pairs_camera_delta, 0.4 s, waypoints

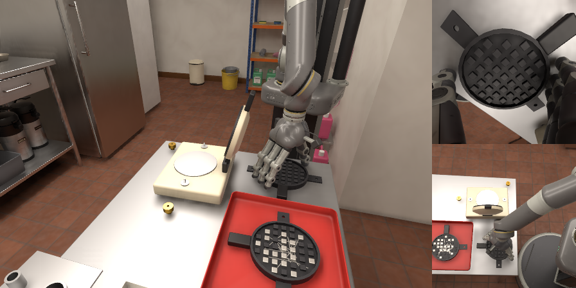R 218 79 793, -1 86 51, -87 24 -42, 152, tips 0 -93 176, 30 91 178, 0 90 178, -30 90 179. Base. Camera 497, 0 -86 -51

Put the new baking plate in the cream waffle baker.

position x=+0 y=+0 z=+0 rotation rx=-0.1 ry=+0.0 rz=+0.0 grip=-15 thumb thumb_x=+0 thumb_y=+12 thumb_z=+0 index index_x=+0 index_y=-12 index_z=+0 middle middle_x=+0 middle_y=-12 middle_z=+0 ring ring_x=+0 ring_y=-12 ring_z=+0 | base forward=+0 left=+0 turn_left=+0.0
